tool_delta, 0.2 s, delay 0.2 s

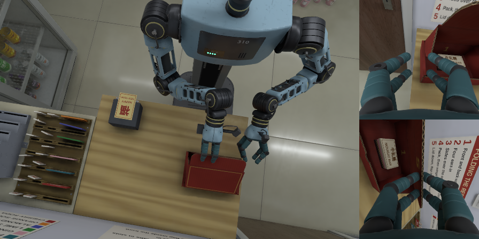R 98 853 52, -10 62 -78, -8 -79 -61, 0, tips 18 -5 131, 19 9 131, -19 9 131, -19 -5 130. L 271 936 55, -16 48 -86, -99 -10 13, 30, tips 18 23 131, 19 -23 131, -19 -23 131, -19 23 131. Base. Camera 1919, 0 98 22, 100 0 0

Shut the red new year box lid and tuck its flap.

R501500501500500500500t500514493i500476487m500479488r500518489 L556456543487451484501t500501500i500500500m500500500r500500500 B500500500
